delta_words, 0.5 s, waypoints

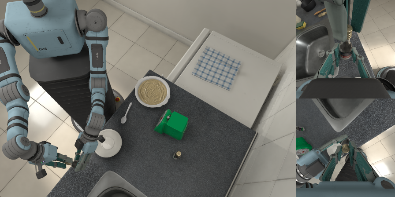R -333 889 123, 35 93 -6, -91 33 -27, 20. L -301 959 124, -42 66 -63, -64 28 71, 32. Camera 1106, 1 91 42, 100 -1 0

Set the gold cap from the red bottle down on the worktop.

R left 4 up 6 away 1 cw 1 close 20 L right 41 down 12 away 17 ccw 6 tipright 3 close 32
